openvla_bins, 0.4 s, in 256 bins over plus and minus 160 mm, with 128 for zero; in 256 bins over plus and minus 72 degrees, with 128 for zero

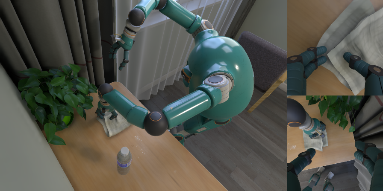R -137 -173 890, -45 72 52, -52 -69 50, 80, tips 0 -49 145, 12 48 147, -12 47 147. L -211 121 1006, -15 61 78, 96 28 -3, 33, tips 0 26 145, 12 -25 147, -12 -25 147. Camera 892, 11 -63 -77

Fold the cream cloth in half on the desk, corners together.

128 128 128 128 128 128 161 128 128 128 128 128 128 128 128 128 133 129 128 128 128 128 39 128 124 128 128 133 128 128 134 128
